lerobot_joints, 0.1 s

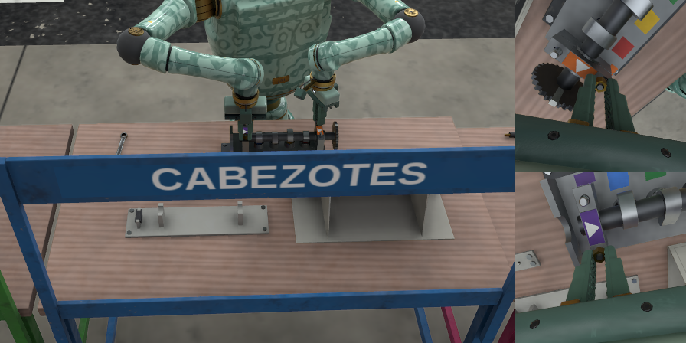R joints 108 50 -105 116 -116 97 -126, 429 -219 143, -1 0 -100, 33 94 0, 12. L joints 95 12 -89 96 -128 111 146, 438 -2 146, 0 0 -100, -99 -14 0, 12. Torso joints 332. Base. Camera 1720 -679 1359, -66 26 -70, 35 94 1
{"right_j1.pos": 108.3, "right_j2.pos": 50.4, "right_j3.pos": -105.5, "right_j4.pos": 116.4, "right_j5.pos": -115.7, "right_j6.pos": 97.3, "right_j7.pos": -125.8, "right_grip.pos": 11, "left_j1.pos": 95.4, "left_j2.pos": 12.4, "left_j3.pos": -89.2, "left_j4.pos": 96.1, "left_j5.pos": -127.7, "left_j6.pos": 110.7, "left_j7.pos": 145.5, "left_grip.pos": 11, "t1.pos": 332.1, "forward.pos": 0.0, "left.pos": 0.0, "turn_left.pos": 0.0}

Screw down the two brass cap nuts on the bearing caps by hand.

{"right_j1.pos": 105.6, "right_j2.pos": 50.5, "right_j3.pos": -102.0, "right_j4.pos": 115.9, "right_j5.pos": -117.4, "right_j6.pos": 100.0, "right_j7.pos": -97.7, "right_grip.pos": 8, "left_j1.pos": 98.1, "left_j2.pos": 12.5, "left_j3.pos": -92.5, "left_j4.pos": 95.8, "left_j5.pos": -122.7, "left_j6.pos": 106.1, "left_j7.pos": 118.0, "left_grip.pos": 8, "t1.pos": 332.0, "forward.pos": 0.0, "left.pos": 0.0, "turn_left.pos": 0.0}
